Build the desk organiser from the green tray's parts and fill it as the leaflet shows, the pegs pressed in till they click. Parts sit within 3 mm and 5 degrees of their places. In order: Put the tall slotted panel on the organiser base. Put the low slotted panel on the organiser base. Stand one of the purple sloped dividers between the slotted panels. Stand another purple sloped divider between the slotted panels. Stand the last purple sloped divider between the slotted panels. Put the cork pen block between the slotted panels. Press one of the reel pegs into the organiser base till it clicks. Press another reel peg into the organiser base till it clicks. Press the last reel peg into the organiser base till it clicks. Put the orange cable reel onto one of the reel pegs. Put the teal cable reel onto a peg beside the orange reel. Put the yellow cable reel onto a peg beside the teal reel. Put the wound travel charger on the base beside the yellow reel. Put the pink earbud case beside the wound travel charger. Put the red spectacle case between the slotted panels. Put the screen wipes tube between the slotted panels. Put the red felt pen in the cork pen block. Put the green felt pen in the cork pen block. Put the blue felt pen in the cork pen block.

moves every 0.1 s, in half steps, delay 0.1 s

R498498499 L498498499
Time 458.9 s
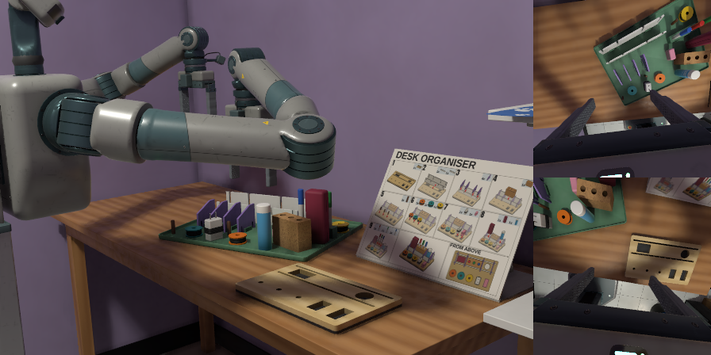C510 R487573622500600500564500423128e515542552 L444557739500600500564500423128e371525761

R502498486500504500500e499494483
R508498465500508500500e494478448
R517498432500518500500e484456404
R526496403500528500500e470434358
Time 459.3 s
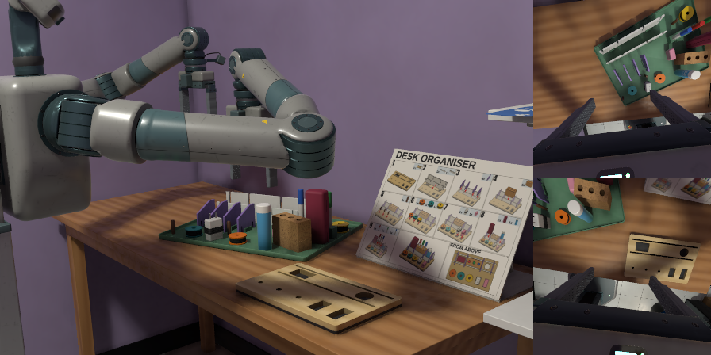C510 R488573620500600500562500421128e515542549 L444557739499600500564500423128e371525761

R529498384500538500500e455438335
R531498376500544500500
R531498376500546500500
R531498378500548500500
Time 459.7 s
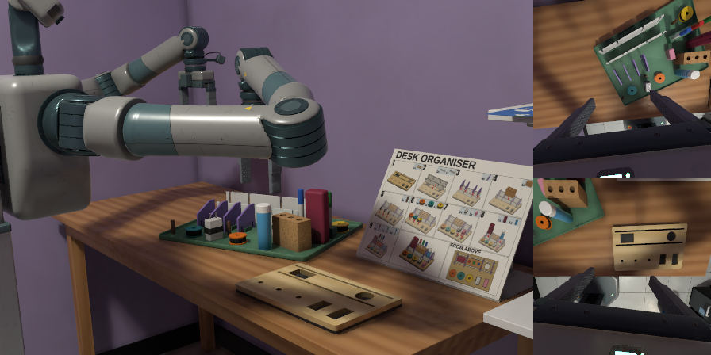C510 R492573603500600500546500411128e509532527 L444557738500600500564500423128e371525761

R530498380500548500500
R531498376500548500500
R531498378500546500500
R530496382500542500500
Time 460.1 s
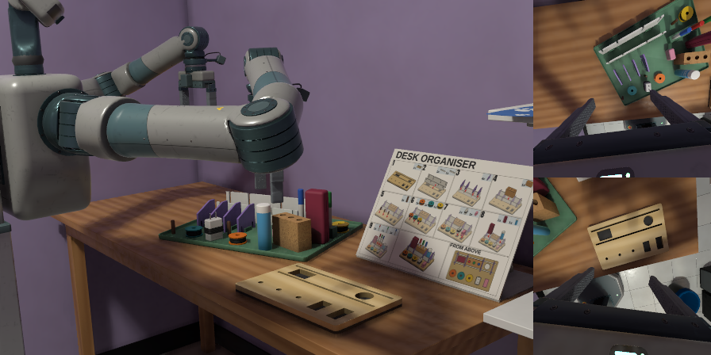C510 R497573584500600500522500403128e497530505 L444557738499600500564500423128e371525761

R526496395498534499500
R521496412498526499500
R516498438499518498500
hold
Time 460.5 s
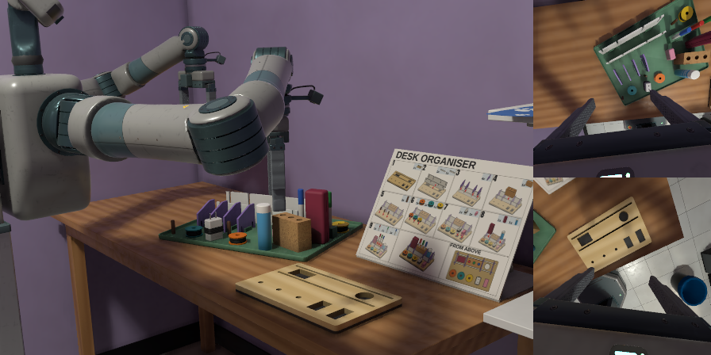C510 R501573569500600500504500400128e483527490 L444557738499600500564500423128e371525761

R502498484
hold
hold
hold
hold
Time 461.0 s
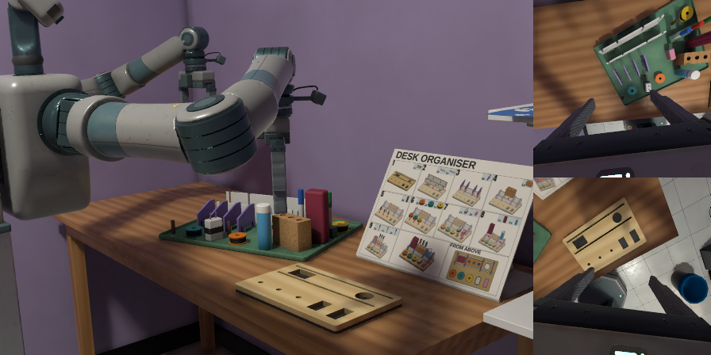C510 R502573565500600500501500400128e479527486 L444557738499600500564500423128e371525761

hold
R496496501
hold
hold
R496496501
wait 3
B501497499
B502489496
B503478493
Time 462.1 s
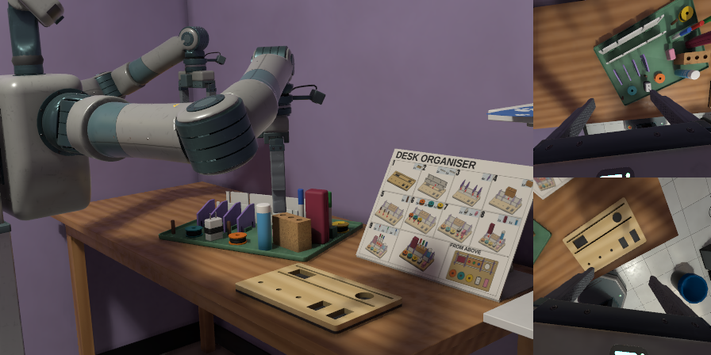C510 R502573565500600500501500400128e479527486 L445557738500600500564500423128e371525761

B505466489
B507456485
B508447482
B509440480
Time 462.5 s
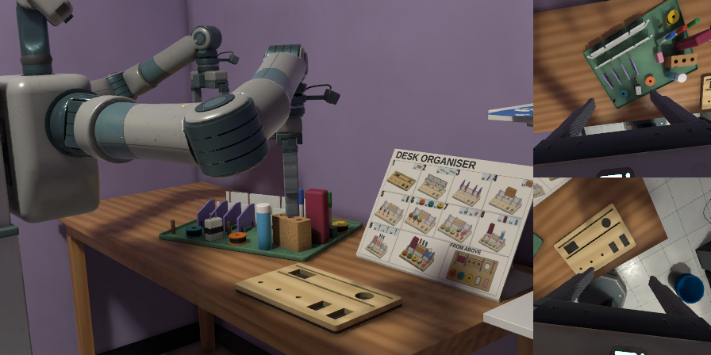C510 R510573553501600500498500400128e485527474 L458557728500600500561500421128e385525752

B510435478
B510432477
B510430477
L496498499 B510431477
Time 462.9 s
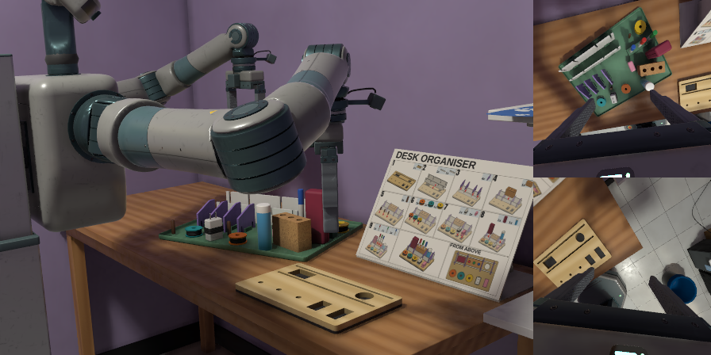C510 R526573526500600500492500400128e496527449 L485557703499600500556500417128e414525732

B510434477
B509439479
B508445482
B507454485
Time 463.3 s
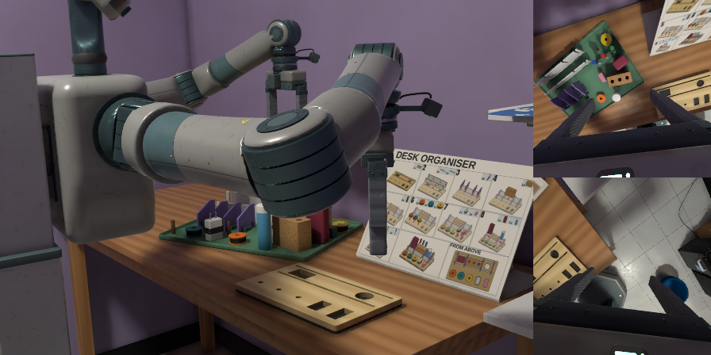C510 R541573496500600500486500401128e507527421 L512557675499600500551501414128e442525709

B506464487
B504475491
B502486495
hold
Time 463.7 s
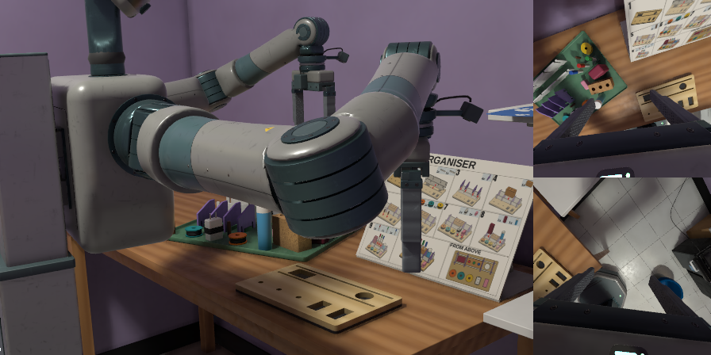C510 R549573478500600500482500402128e512527405 L526557659499600501548501412128e458525696

hold
hold
hold
hold
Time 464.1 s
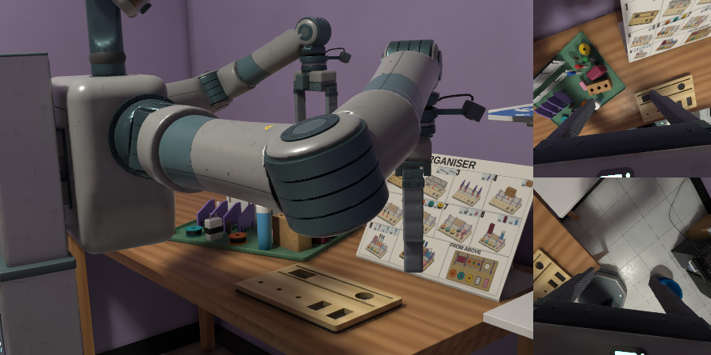C510 R549573478501600500482500402128e512527404 L526557659500600500547500412128e459525694

hold
hold
hold
L495490505500500500460
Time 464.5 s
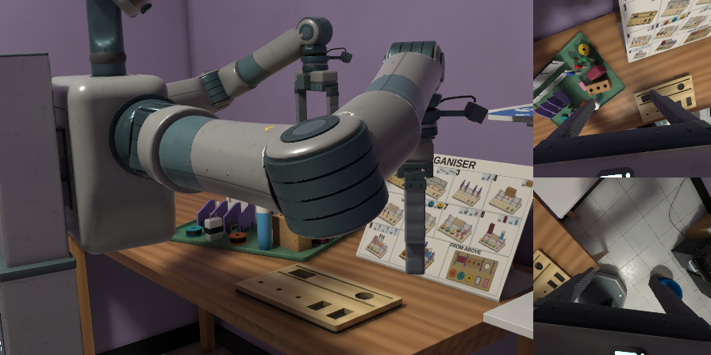C510 R549573477500600500482500402128e512527404 L527557658499600500547501412128e459525694

L496484507500502500460e496478501
L492480512500504500460e491472504
L489486524500506500460e481468509
L479496546500510500460e459470520
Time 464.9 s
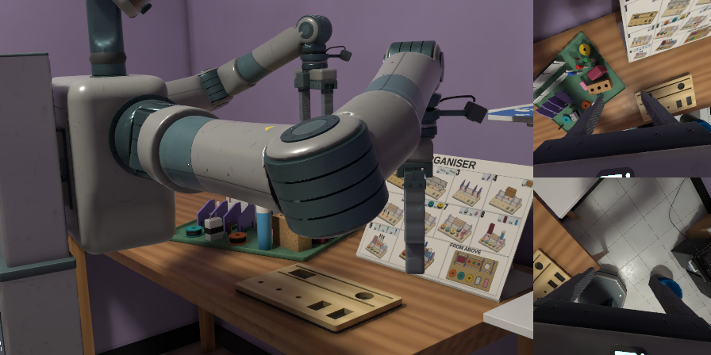C510 R549573477500600500482500402128e512527404 L527555659499600500547501412082e458523694

L469508572500516500471e435464529
L459522599501524498500e415458536
L453532615501532498500e400456538
L450542625499536498500e400470536
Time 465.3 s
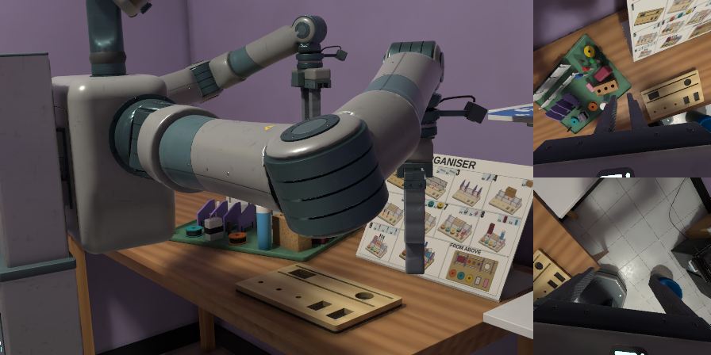C510 R549573477500600500482500402128e512526404 L523556667499600501540501408024e450518698

L446548630498540499500e408492532
L448554631500540500500
L448556631500542500500
L449558629501544498500
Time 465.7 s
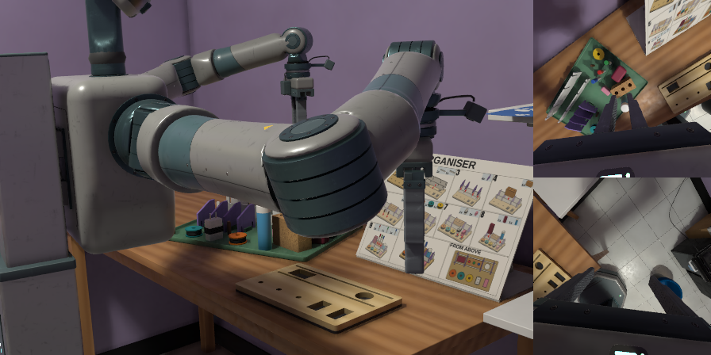C510 R549573477500600500482500402128e512527404 L516563687499600500521500402024e436515704

R498498499 L447558628501544498500
L447558628502544499500
L447560628502544499500e449528512
L449562627502544501500
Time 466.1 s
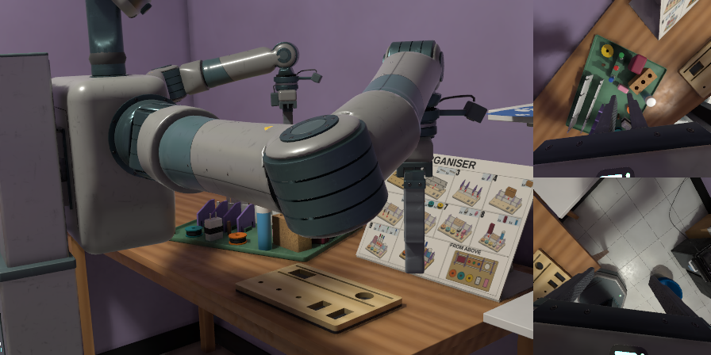C510 R549573477500600500482500402128e512527404 L509572706500600499498499400024e426521707

L449564627502544501500
L450564625502542501500
L448568624502540499500
L448568623502538499500
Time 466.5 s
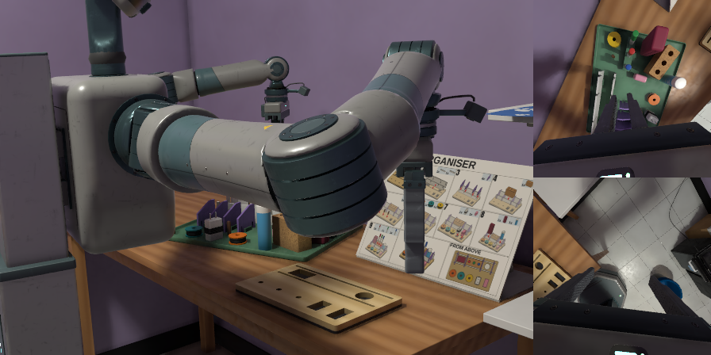C510 R549573477500600500482500402128e512527404 L502582726500600499476499403024e420525709

L449570619502536499500
L457570608502532499500
L462568597502526501500
L469564581502520501500
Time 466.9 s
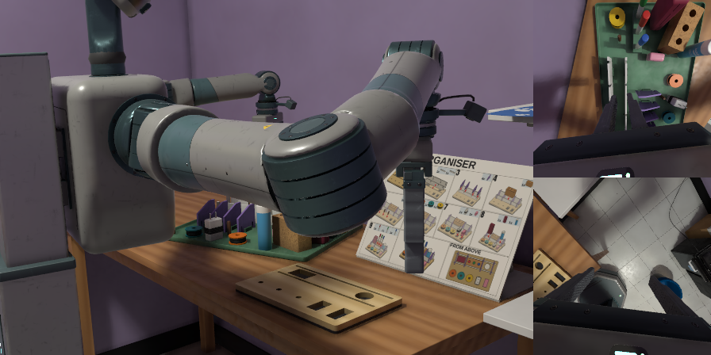C510 R549573477501600500482500402128e512526404 L495592744500600499457499410024e418529709

L474560563502516501500
L481556545502512499500
L487550530
L493542517
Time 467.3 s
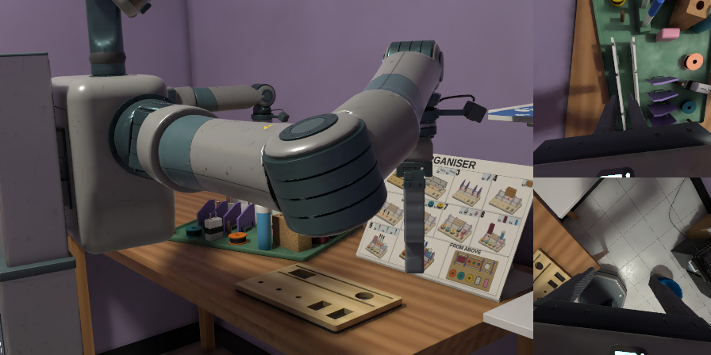C510 R549573478500600500482500402128e512526404 L491602755500600499449499414024e420534709

L496532507
L498520501
L498510499
hold
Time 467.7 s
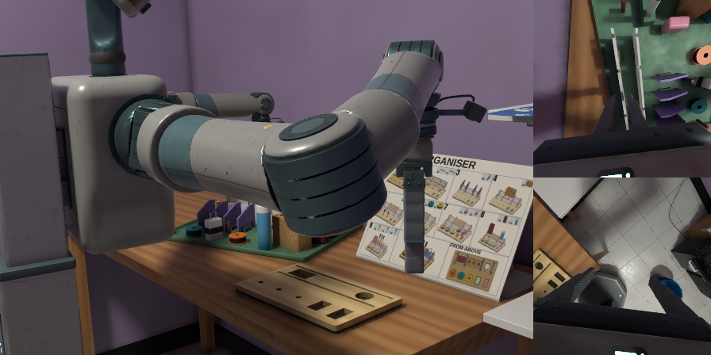C510 R549573477500600500482500402128e512526404 L490608758500600500447500415024e421536709

hold
hold
hold
hold
L499498498
L499496498
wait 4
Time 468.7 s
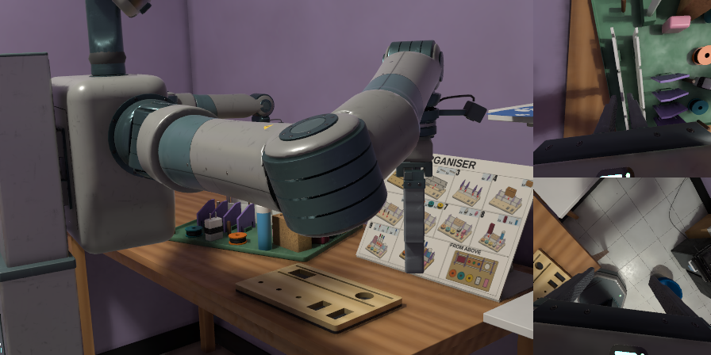C510 R549573477500600500482500402128e512527404 L491609757500600500447500415024e420537709

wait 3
L499508498
L501520496
L501536496
L501548496
L499548498
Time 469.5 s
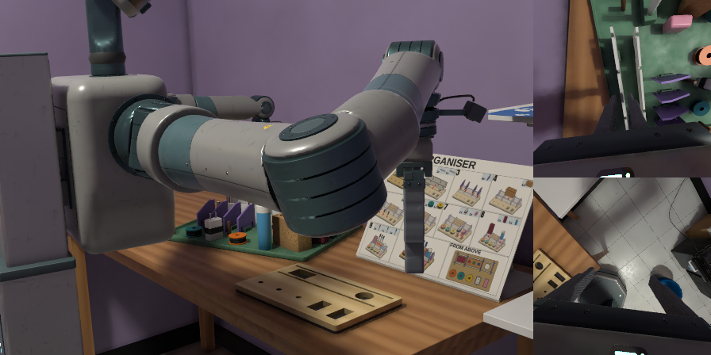C510 R549573477500600500482500402128e512527404 L491611757500600500447500415024e421538709

L499538498
L498524499
hold
hold
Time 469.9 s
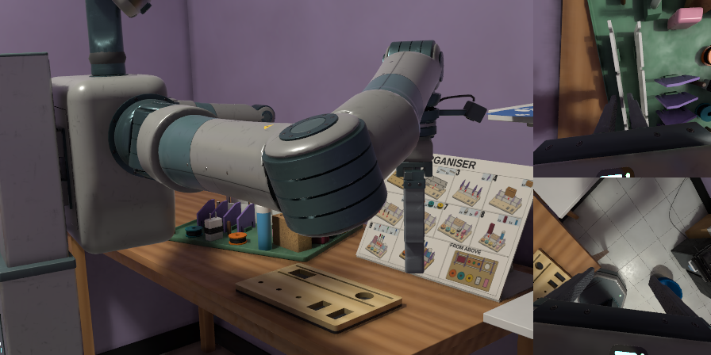C510 R549573478500600500482500402128e512527404 L491618757500600500447500415024e421541708

hold
hold
L499498498500500500476
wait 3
L498498499
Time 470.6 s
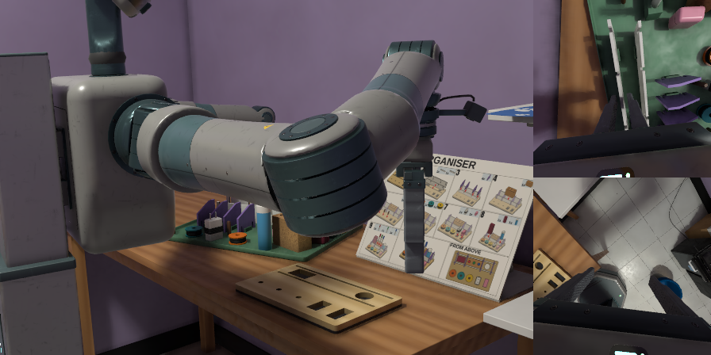C510 R549573477500600500482500402128e512527404 L491618757500600500447500415024e421541708

hold
L498494499
L498474499
L499448498e499472502
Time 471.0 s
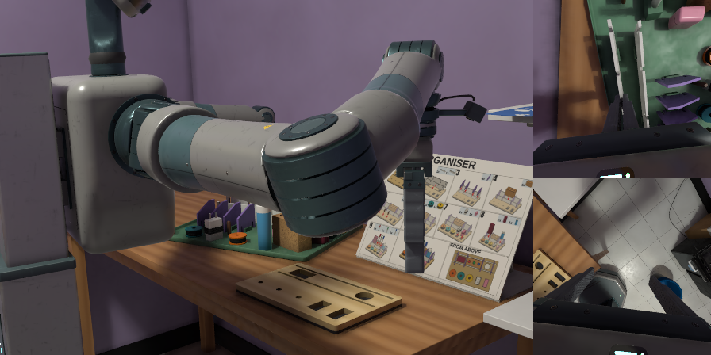C510 R549573477500600500482500402128e512527404 L491618757500600500447500415005e421541708

L500414492
L503386482
L508372465500502500500
L513368448
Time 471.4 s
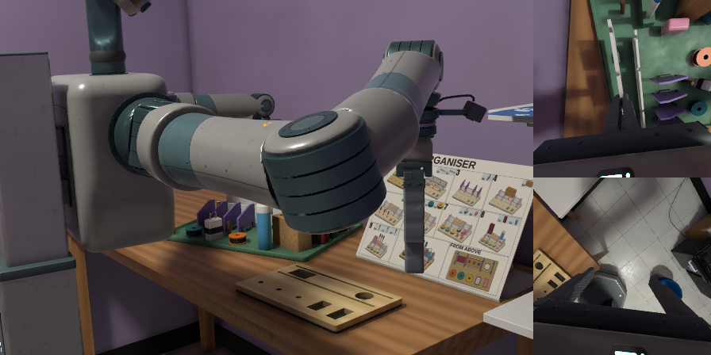C510 R549573478500600500482500402128e512526404 L491606756500600500447500415005e420536709

L519376424501504498500
L525386405501504498500e483454501
L530402388499506498500
L531418376499506498500
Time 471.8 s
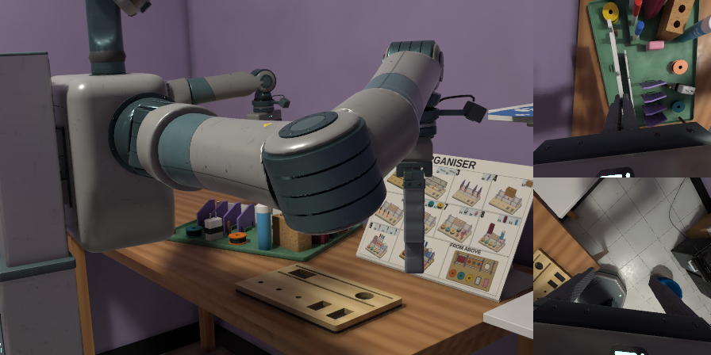C510 R549573477500600500482500402128e512526404 L494588745501600501446502416005e416529709

L534436366499508496500
L538448361499508496500
L539462357499508496500
L540470353499508496500e520488497
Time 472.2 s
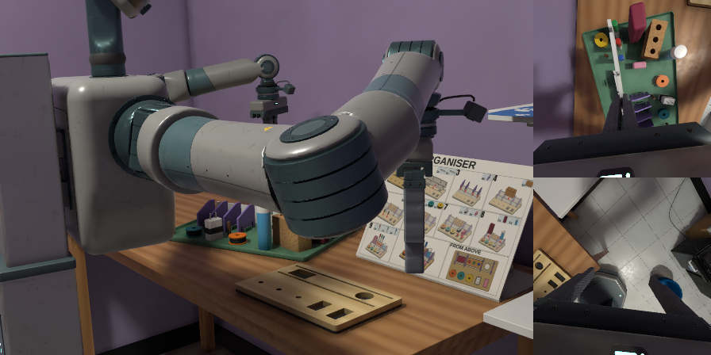C510 R549573477500600500482500402128e512527404 L499578725503600502443503418005e414525710

L540478351499510496500
L541486349499510496500
L541492349499510496500
L541498349500510494500
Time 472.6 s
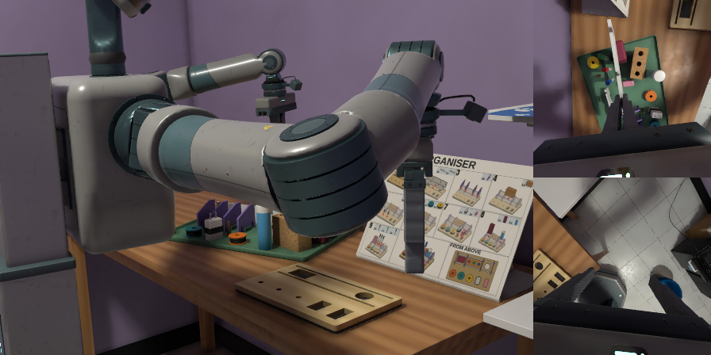C510 R549573477500600500482500402128e512527404 L505574703506600502439505421005e417524709

L541502349500510494500e559498490
L538504351500510494500e564494487
L538506351500510494500
L538508351499510496500
